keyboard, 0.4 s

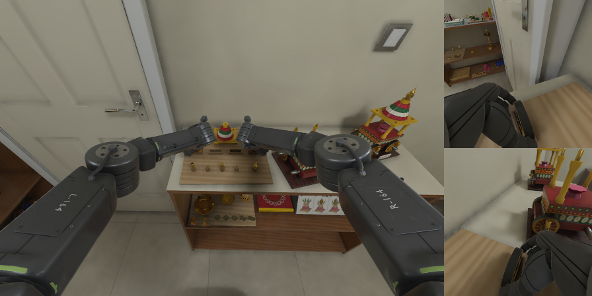R 149 560 559, -20 83 53, 97 23 0, 39, tips 13 5 105, 12 75 106, 5 37 58, -8 34 52, -18 34 47. L -122 559 558, 19 83 53, 97 -23 0, 39, tips 13 -4 105, 13 -74 106, 5 -37 58, -8 -34 53, -17 -33 47. Base. Head 0 45. Camera 607, 0 71 70, 100 0 0

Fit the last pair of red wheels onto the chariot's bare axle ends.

R> r32 s7 q8 x15 middle 0 0 -3 ring 0 0 -2 little 0 1 -2 L> r32 s6 e8 x15 middle 0 0 -3 ring 0 0 -2 little -1 0 -1
